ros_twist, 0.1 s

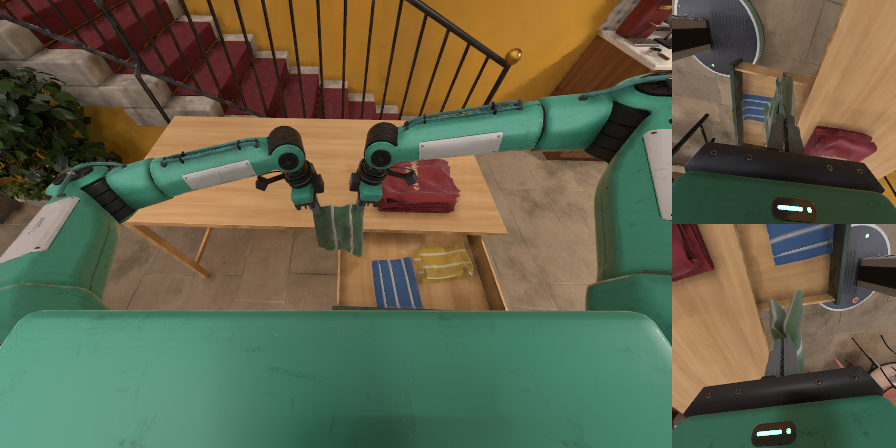R 508 -67 1098, 0 14 -99, -100 -1 0, 2. L 501 55 1098, -1 -22 -98, 100 0 -1, 4. Base. Head 0 57. Camera 125 -2 1608, 54 0 -84, 0 -100 0

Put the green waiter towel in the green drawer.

right_twist: {linear: {x: 0.000, y: 0.000, z: 0.000}, angular: {x: 0.00, y: 0.00, z: 0.00}}
right_gripper: {position: 0.002}
left_twist: {linear: {x: 0.000, y: 0.000, z: 0.000}, angular: {x: 0.00, y: 0.00, z: 0.00}}
left_gripper: {position: 0.000}
cmd_vel: {linear: {x: -0.073, y: -0.176}, angular: {z: 0.00}}
head: {pan: 0.00, tilt: 0.00}
